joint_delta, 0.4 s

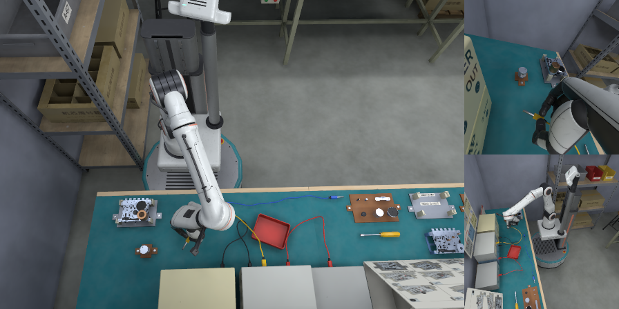R joints -23 10 105 -54 100 123, 527 80 46, 25 5 -97, -49 -86 -17, 0, tips 25 52 155, 27 78 157, 9 63 95, -14 59 85, -31 57 77. Torso joints 304. Base. Camera 731 223 1164, -44 1 -90, 1 100 1

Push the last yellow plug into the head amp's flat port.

R481466546519379440500t501512494i502487493m500500498r500501498l501501499 B500500500
